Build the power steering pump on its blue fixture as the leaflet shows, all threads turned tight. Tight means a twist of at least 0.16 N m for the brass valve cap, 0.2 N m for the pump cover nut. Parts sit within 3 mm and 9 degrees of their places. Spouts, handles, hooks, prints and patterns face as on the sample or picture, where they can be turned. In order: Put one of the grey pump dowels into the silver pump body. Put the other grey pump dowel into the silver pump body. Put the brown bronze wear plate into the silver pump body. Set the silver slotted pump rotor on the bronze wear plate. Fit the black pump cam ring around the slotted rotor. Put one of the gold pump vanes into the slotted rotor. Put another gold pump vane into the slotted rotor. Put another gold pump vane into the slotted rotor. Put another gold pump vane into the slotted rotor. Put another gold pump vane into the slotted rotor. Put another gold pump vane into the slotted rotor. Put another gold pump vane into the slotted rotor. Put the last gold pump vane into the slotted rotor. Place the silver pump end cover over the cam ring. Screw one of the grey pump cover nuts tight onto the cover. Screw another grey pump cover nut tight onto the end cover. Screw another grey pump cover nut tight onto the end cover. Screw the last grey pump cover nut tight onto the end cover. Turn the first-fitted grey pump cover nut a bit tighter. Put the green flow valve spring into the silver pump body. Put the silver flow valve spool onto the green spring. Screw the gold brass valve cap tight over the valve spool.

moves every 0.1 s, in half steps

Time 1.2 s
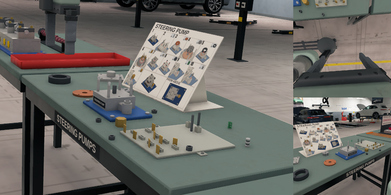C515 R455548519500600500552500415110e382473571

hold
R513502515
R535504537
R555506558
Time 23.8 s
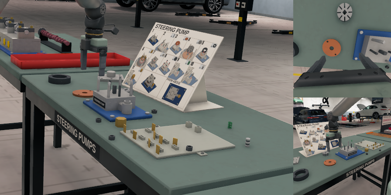C515 R455596685500600500566500425109e412491618

R454554566500488500500
R468562544502490499500
R482562523502492499500
R494538508
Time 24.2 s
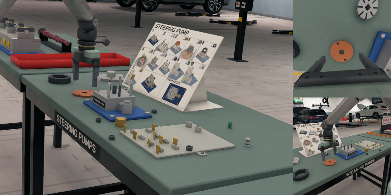C515 R449609693500600500571500430109e414497627

R499512503
hold
hold
R502520499
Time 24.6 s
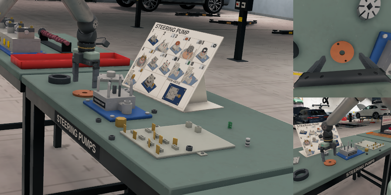C515 R449610693500600500571500430109e414498628

R502538499
R500544500
R500538500
R500522500
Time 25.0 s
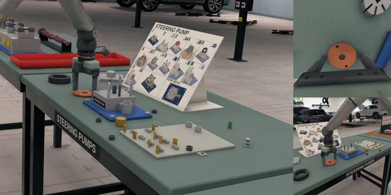C515 R449619693500600500571500430109e416502631

hold
hold
R500500500500500500460
R500500500500500500460
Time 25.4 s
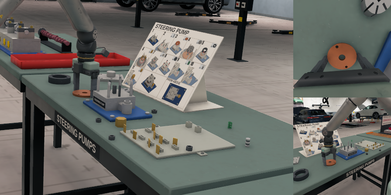C515 R449619693500600500571500430091e416502631

R500500500500500500460
R500500500500500500490
R500500500500500500490
R500500500500500500490
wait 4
R503474497
R506444494
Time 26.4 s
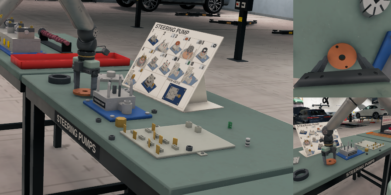C515 R449617693500600500571500430092e416501631

R515418480
R523408467500496500500
R532416456500478500500
R538432449500458500500
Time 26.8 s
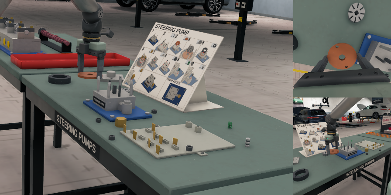C515 R455597685500600500579500439092e413493620

R542448444500448500500
R545456439500446500500
R546464436500444500500
R548470435500444500500e517490450
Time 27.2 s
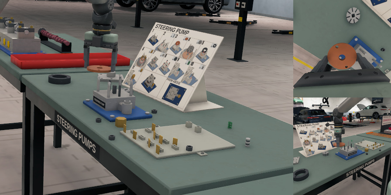C515 R465589671500600500597500477092e416488609

R549472433500444500500
R549476433500446500500
R547492434500452500500
R545510439499460498500
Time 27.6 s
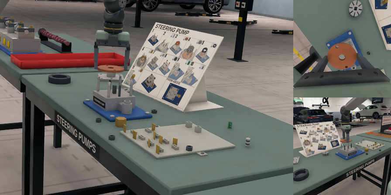C515 R477586656500600500599500516092e419487599

R530532458499478498500
R516544478
R506530492
R501506497500500500500
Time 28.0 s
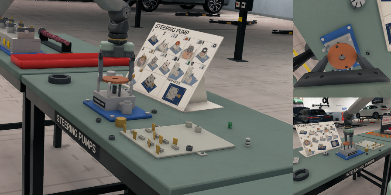C515 R480594652500600500598500522092e423489597

hold
hold
R500498500
R498502501
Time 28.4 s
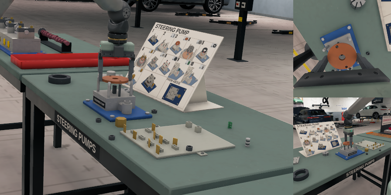C515 R480594652500600500598500522092e423489597

R498506501
R500506500
R500506500
R500508500
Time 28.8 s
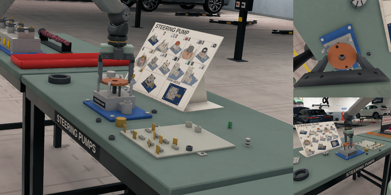C515 R480596652500600500598500522092e424490598

R500508500
R500506500
R500506500
R499506498
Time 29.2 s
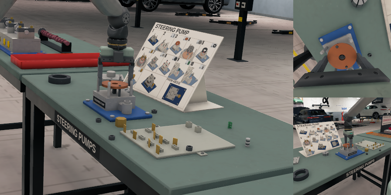C515 R480598652500600500598500522092e425491598

R499506498
R500506500
R498508501
R498506501
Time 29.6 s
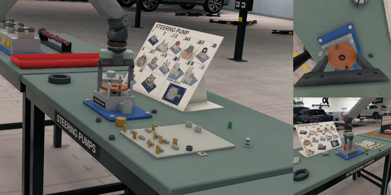C515 R480600652500600500598500522092e426491599

R500506500
R499508498501500502500
R499508498
R500506500
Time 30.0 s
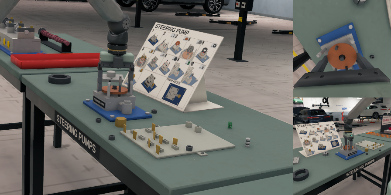C515 R480603652500600500597500522092e427492599

R498506501
R498506501
R500506500
hold
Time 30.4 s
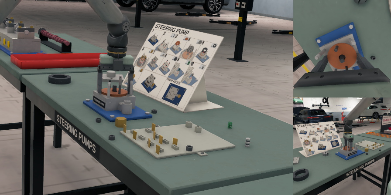C515 R480605652500600500598500522092e428493600

hold
hold
R499500498500500500511
hold
